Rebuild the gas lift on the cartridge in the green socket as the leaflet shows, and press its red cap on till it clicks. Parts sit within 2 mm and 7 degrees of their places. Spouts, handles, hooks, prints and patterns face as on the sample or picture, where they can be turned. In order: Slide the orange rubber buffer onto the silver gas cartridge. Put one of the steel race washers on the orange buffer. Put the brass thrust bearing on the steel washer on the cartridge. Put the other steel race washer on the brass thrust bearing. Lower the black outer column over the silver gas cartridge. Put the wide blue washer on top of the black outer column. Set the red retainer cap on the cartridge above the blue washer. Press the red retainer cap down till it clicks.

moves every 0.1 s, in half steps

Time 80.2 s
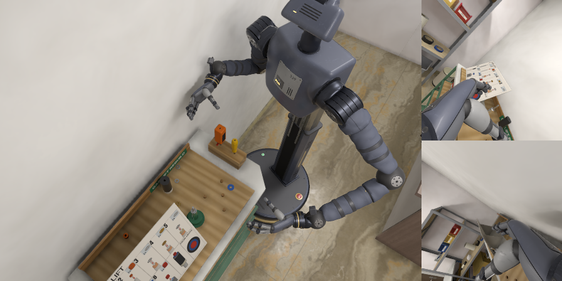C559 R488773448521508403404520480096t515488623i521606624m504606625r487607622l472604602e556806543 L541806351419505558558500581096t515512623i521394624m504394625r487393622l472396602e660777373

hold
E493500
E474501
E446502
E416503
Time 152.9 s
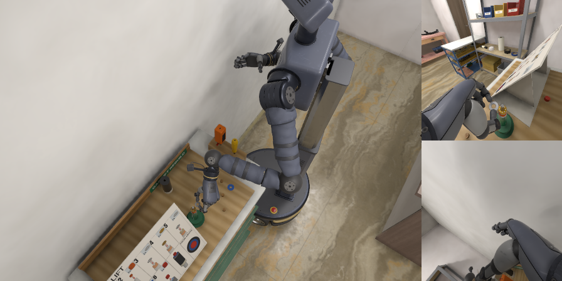C559 R539780516466472410409485539096t515488623i521606624m504606625r487607622l472604602e654794529 L481828365454587483465500594009t518471607i518439608m506456566r490458559l478459553e571789375

L480502492
L475506492
L477512493
L487516495
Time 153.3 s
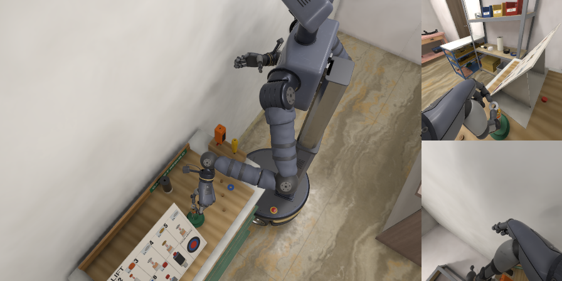C559 R539780516466472410409485539096t515488623i521606624m504606625r487607622l472604602e654794529 L476829364454587483465501594009t518471607i518439608m506456566r490458559l478459553e567790375

L494518498
L500520500e500500500
L502522501e502500501
L502526501t500498499m500500501l501500501e503504503
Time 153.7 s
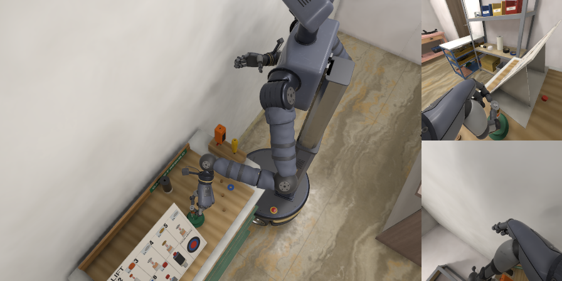C559 R540780516466472410409485539096t515488623i521606624m504606625r487607622l472604602e654794529 L476833364454587483466500594008t517471606i518440607m506456566r490458559l478459553e567790375

L498524499l501500500
Lt501500500i500499500m500500499l500500499
L500500500t500502500i500498500m500500499l499500500
L500496500t500504501i500497501
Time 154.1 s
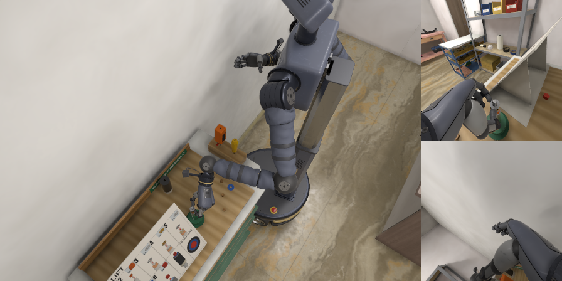C559 R539780516466472410409485539096t515488623i521606624m504606625r487607622l472604602e654794530 L476836363454587483465500594008t518471606i518439607m506456566r490458559l478459553e567791376

Lt499504500i499496500
Lt499507500i499491500m500500502r500501502l501500501
Lt499505500i498491500m500500505r500501504l501501503
Lm500500506r500501505l501501504
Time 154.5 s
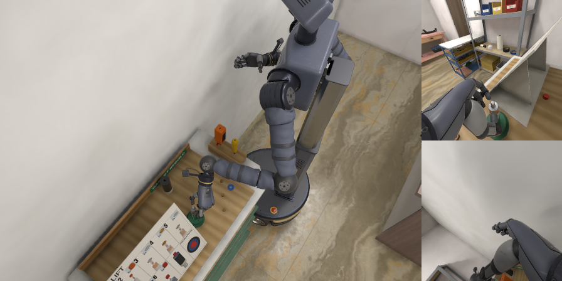C559 R539780516466472410409485539096t515488623i521606624m504606625r487607622l472604602e654794530 L476836363454587483465500594020t517478607i517431607m506456568r490459561l478460555e567791376

L500496500m500500505r500500504l501501504
L500484500m500500503r500500502
L500472500m500500502r500500502
L500468500l500500501
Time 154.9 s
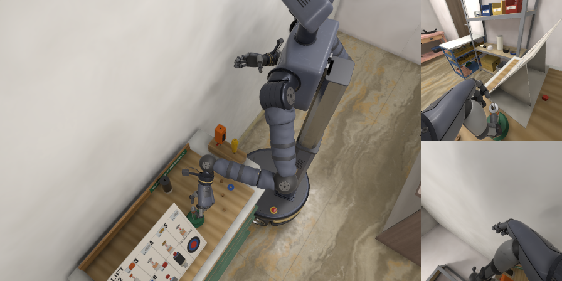C559 R539780516466472410409485539096t515488623i521606624m504606625r487607622l472604602e654794530 L476833363454587483466500594022t516479607i517428607m506456573r490460565l479461559e567791376

L500472500
L500482500
Le499494493
hold
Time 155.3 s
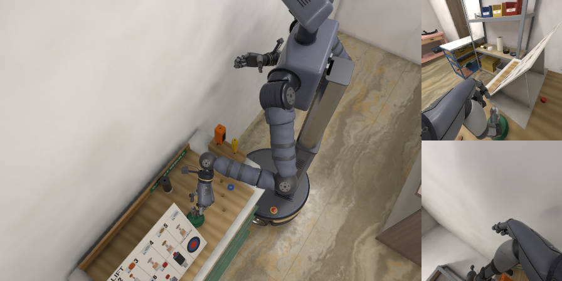C559 R539780516466472410409485539096t515488623i521606624m504606625r487607622l472604602e654794530 L476829363454587483466500594022t516479607i517428607m506456574r490460566l479461559e566790374

hold
Li500500501
Lt501501503i500496506m499500504
Lt501510513i501486515m499495523
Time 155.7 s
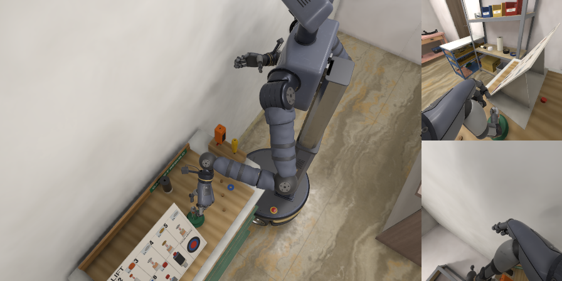C559 R539780516466472410409485539096t515488623i521606624m504606625r487607622l472604602e654794530 L476829363454587483466500594024t517480609i516425612m506457577r490460566l479461559e566789374

Lt500522517i503475516m499472544
Lt499529511i504476509m499448543
Lt500521503i506483501m500446525
Lt499510499m502467506
